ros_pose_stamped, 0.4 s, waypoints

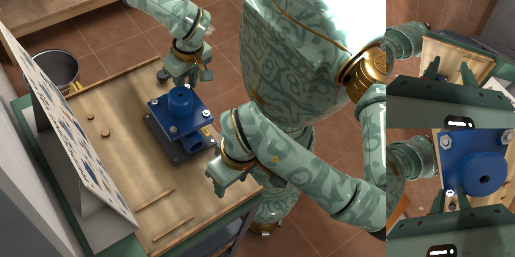R 390 -44 129, 0 -1 -100, 99 13 -1, 29. L 466 238 161, 0 1 -100, 100 9 0, 50. Base. Camera 742 456 898, -33 -42 -84, -83 55 4
right_pose: {position: {x: 0.3904, y: -0.0442, z: 0.1290}, orientation: {x: 0.660, y: 0.751, z: -0.004, w: 0.001}}
right_gripper: {position: 0.0287}
left_pose: {position: {x: 0.4659, y: 0.2378, z: 0.1605}, orientation: {x: -0.676, y: -0.737, z: -0.003, w: 0.004}}
left_gripper: {position: 0.0496}
base: {forward: 0.0000, left: 0.0000, turn_left: 0.000}

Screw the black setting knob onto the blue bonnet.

right_pose: {position: {x: 0.3903, y: -0.0451, z: 0.1435}, orientation: {x: 0.653, y: 0.757, z: -0.004, w: 0.000}}
right_gripper: {position: 0.0266}
left_pose: {position: {x: 0.4656, y: 0.2378, z: 0.1609}, orientation: {x: -0.676, y: -0.737, z: -0.003, w: 0.004}}
